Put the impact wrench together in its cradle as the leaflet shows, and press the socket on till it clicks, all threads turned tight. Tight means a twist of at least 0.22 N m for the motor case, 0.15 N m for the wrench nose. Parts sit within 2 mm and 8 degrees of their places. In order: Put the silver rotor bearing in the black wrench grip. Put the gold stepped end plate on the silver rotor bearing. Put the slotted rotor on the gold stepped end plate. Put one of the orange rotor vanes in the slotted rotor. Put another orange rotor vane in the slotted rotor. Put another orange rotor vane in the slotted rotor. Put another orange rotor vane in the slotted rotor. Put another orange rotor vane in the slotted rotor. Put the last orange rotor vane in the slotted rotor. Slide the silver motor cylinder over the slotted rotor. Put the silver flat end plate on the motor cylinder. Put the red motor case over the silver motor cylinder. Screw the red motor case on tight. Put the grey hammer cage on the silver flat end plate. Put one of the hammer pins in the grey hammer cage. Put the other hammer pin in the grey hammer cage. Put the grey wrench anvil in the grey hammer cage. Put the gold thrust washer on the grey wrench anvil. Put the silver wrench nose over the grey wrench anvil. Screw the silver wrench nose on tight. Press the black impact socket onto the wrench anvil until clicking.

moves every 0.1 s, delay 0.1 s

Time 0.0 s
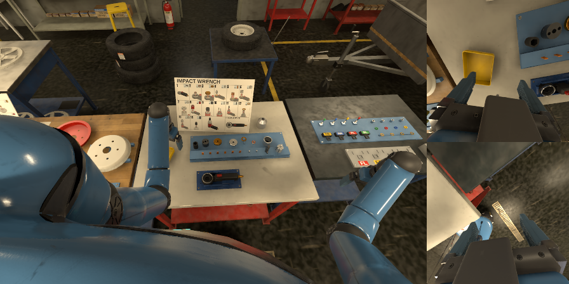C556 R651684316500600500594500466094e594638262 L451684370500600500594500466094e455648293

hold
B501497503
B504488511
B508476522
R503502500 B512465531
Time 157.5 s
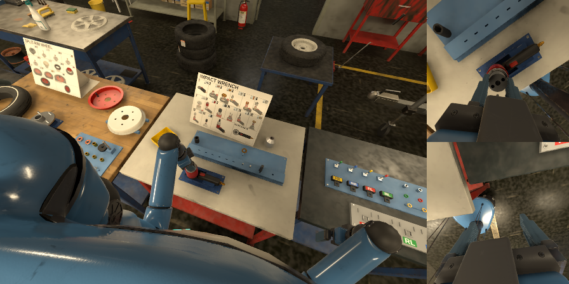C556 R614690266500600500594500466094e552653223 L478690346522597510541500409038e459653263

hold
hold
hold
L502503500
L502507500500500500510
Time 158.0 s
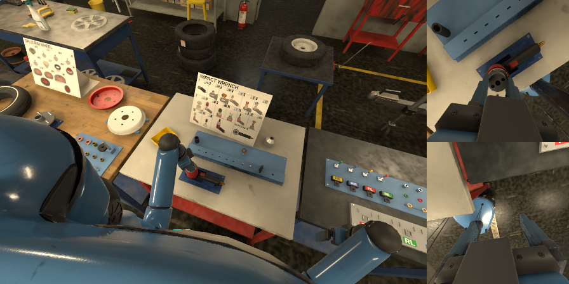C556 R614690266500600500594500466094e552653223 L477691346522597510541500409038e459653263

L501506500500500500505
L501502501
hold
hold
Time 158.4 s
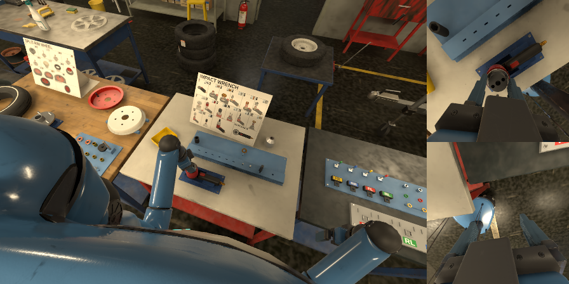C556 R614690266500600500594500466094e552653223 L478693346522597510541500409048e459653263

hold
hold
hold
L501490500
L503481500500500500477
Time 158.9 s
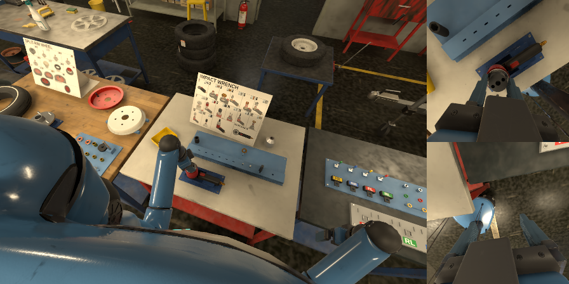C556 R614690266500600500594500466094e552653223 L477692346522597510541500409043e459653263

L508483502500498500500
L515490504499495501500
L525496506499492502500
L534500508499489502500
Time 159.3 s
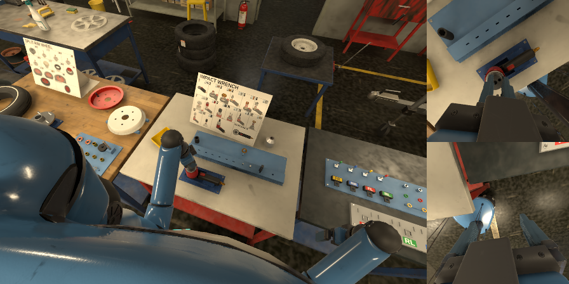C556 R614690266500600500594500466094e552653223 L482686347521597511546500411020e460653265

L542504510499486502500
L548508511498484502500
L551512512498483502500
L552514512498482502500
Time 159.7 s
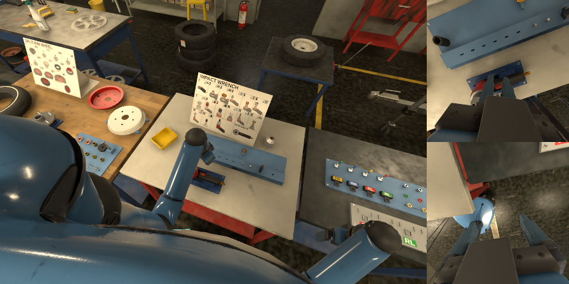C556 R614690266500600500594500466094e552653223 L501688351515598513565500424020e462653272

L551516512498482502500
L551518512497483502500
L551518512497483501500
L550518511498483501500
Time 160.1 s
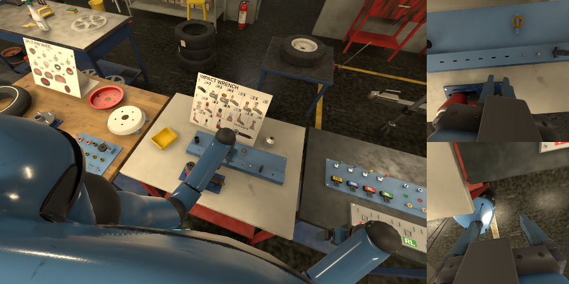C556 R614690266500600500594500466094e552653223 L523695356507599512583501444020e472650284

L545518510498485501500
L537517509498488500500
L527514507498491500500
L518512505499494500500
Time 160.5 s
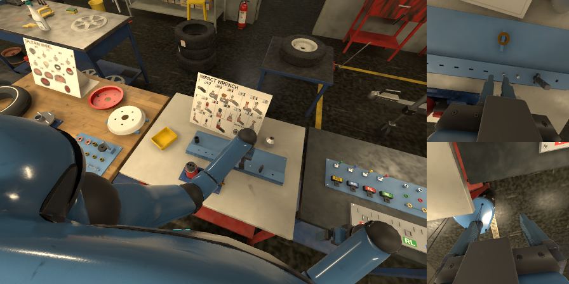C556 R614690266500600500594500466094e552653223 L540702359503599510593501462020e485645294

L509510503
L503508502500499499500
hold
L502503502500500500500
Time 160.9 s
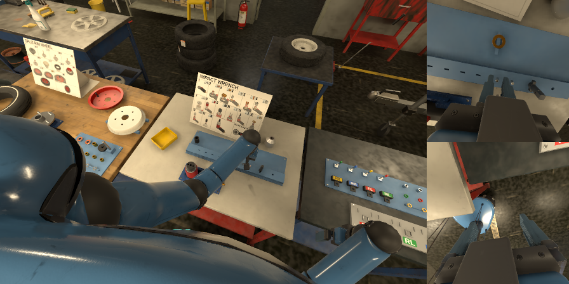C556 R614690266500600500594500466094e552653223 L544705360503599510594500467020e489642297

L502503501
hold
L501502501
hold
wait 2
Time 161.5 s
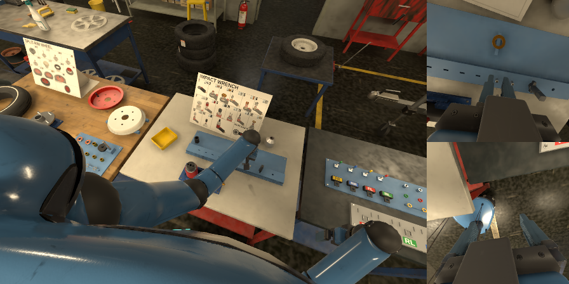C556 R614690266500600500594500466094e552653223 L544706361503599510594500466020e489642297

L501511500
L501520500
L502515501
L502506502
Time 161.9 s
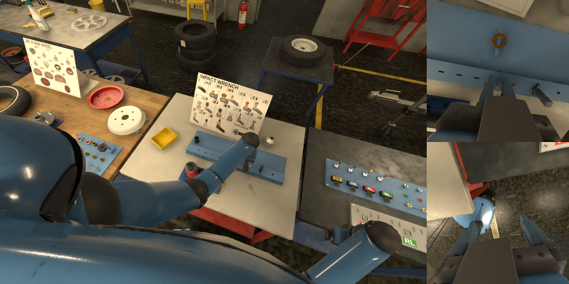C556 R614690266500600500594500466094e552653223 L544711360503600509594500466020e489642297

hold
hold
L501501500500500500480
hold
